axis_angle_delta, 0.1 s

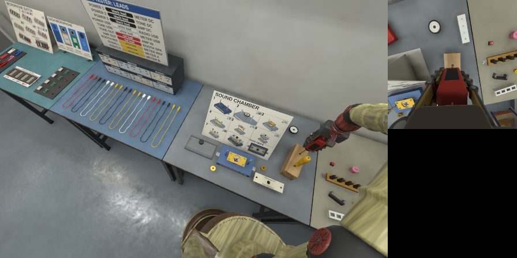R 659 -34 190, 0 -1 -100, 4 -100 1, 41. Base. Camera 33 231 987, 37 29 -88, 61 -79 0

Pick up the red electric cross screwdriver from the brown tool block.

position: -0.5 0.4 3.5; rotation: 0.28 0.95 -0.12 0.2; gripper: 3.2
